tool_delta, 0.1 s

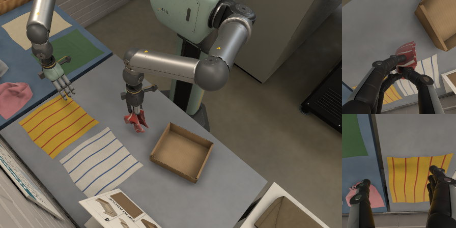R -429 1075 757, 0 100 -1, 76 -1 -65, 126, tips 0 -76 145, 23 74 146, 0 74 146, -23 74 147. L -68 1030 620, 0 100 0, 30 -1 -95, 0, tips 0 8 144, 23 7 144, 0 -10 148, -23 3 143. Base. Camera 1202, 7 86 50, 100 -8 0

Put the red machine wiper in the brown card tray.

R500500500t500500500i500501500r500500500 L506515502500500483500t500488494i500501499m500514495r500500500 B500500500
